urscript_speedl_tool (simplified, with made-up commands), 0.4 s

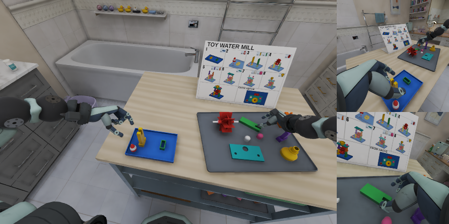R 418 490 383, -37 87 32, 66 0 75, 32, tips 12 9 104, 13 70 106, 6 36 62, -9 34 55. L -141 380 270, 62 71 -34, -48 0 -88, 26, tips 13 -12 105, 13 -66 105, 5 -36 62, -9 -34 55. Base. Head 12 48. Camera 549, 0 74 67, 100 0 0

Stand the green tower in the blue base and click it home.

right: speedl(in_tool([-0.014, 0.001, 0.079, 0.00, 0.00, 0.00]), a=5)
right: rq_move(155)
right: set_thumb([0.000, 0.000, 0.000])
right: set_index([0.000, 0.000, 0.000])
right: set_middle([0.000, 0.000, 0.000])
right: set_ring([0.000, 0.000, 0.000])
left: speedl(in_tool([0.000, 0.000, 0.000, 0.00, 0.00, 0.00]), a=5)
left: rq_move(173)
left: set_thumb([0.000, 0.000, 0.000])
left: set_index([0.000, 0.000, 0.000])
left: set_middle([0.000, 0.000, 0.000])
left: set_ring([0.000, 0.000, 0.000])
set_base([0.000, 0.000, 0.000])
set_head([0.00, 0.00])
